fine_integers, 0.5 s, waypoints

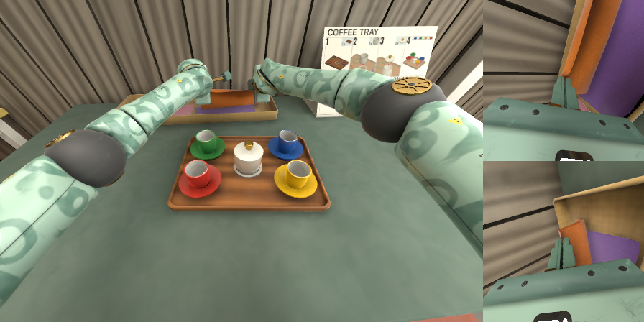R 905 -130 85, 87 1 -50, -50 0 -87, 2. L 903 66 90, 88 -1 -48, -48 -1 -88, 2. Base. Head -6 46. Camera 271 -8 344, 69 -7 -72, -10 -100 0
90463,-12980,8520,-15867,15740,-9099,213,90289,6605,9008,-15784,15693,-9401,183,0,0,0,-991,8010

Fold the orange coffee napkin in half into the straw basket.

91771,-10323,8457,-15405,15323,-9480,388,91573,9254,8842,-15409,15247,-9870,334,2,58,-1,-980,8012
